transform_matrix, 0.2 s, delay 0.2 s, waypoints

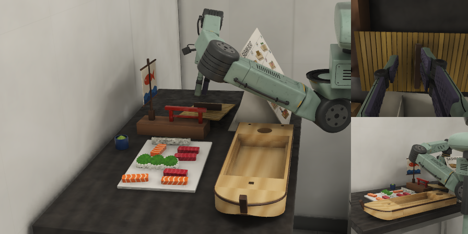R 651 -218 102, 18 13 -98, -5 -99 -14, 36. Base. Camera 290 1527 652, 24 -91 -34, -97 -23 -5
matrix: 0.983 -0.048 0.180 0.651 -0.072 -0.989 0.127 -0.218 0.172 -0.138 -0.975 0.102; gripper: 0.036
base: 0.000 0.000 0.000

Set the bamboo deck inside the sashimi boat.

matrix: 0.982 -0.051 0.182 0.652 -0.074 -0.989 0.125 -0.229 0.173 -0.136 -0.975 0.077
